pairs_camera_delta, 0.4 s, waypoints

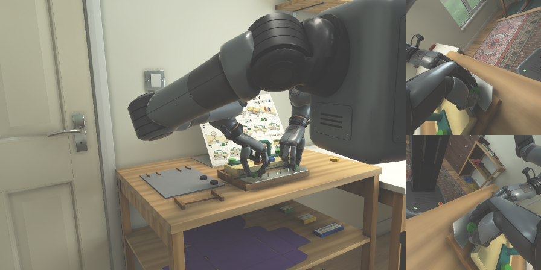R 318 101 1090, 4 98 18, -66 16 -74, 29, tips 17 24 123, 26 69 125, 6 69 125, -13 40 67. L 166 121 1011, 4 98 19, -100 6 -7, 16, tips 16 -31 123, 25 -63 124, 6 -64 124, -14 -43 56. Base. Camera 356, -4 -98 -18

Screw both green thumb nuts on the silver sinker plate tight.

R: position x=+0 y=-1 z=+0 rotation rx=-0.4 ry=-3.3 rz=-1.1 grip=-5 thumb thumb_x=+0 thumb_y=+4 thumb_z=+0 index index_x=+0 index_y=-3 index_z=+0 middle middle_x=+0 middle_y=-4 middle_z=+0 ring ring_x=+0 ring_y=+0 ring_z=+0 | L: position x=+1 y=+0 z=-1 rotation rx=+0.1 ry=+1.8 rz=+0.4 grip=-15 thumb thumb_x=+3 thumb_y=-27 thumb_z=-10 index index_x=-1 index_y=+13 index_z=-4 middle middle_x=+0 middle_y=+13 middle_z=-6 ring ring_x=+0 ring_y=+1 ring_z=+0 | base forward=+0 left=+0 turn_left=+0.0
